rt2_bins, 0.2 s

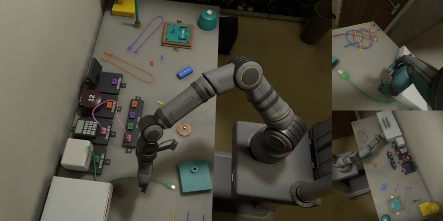R 488 188 116, -1 0 -100, 12 99 0, 11, tips 15 23 91, 15 56 92, 5 36 62. Base. Camera 437 384 1047, 2 -44 -90, -99 -12 4

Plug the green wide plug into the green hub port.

0 119 121 116 133 170 123 222 128 128 128 128 128 128 128 128 128 128 128 128
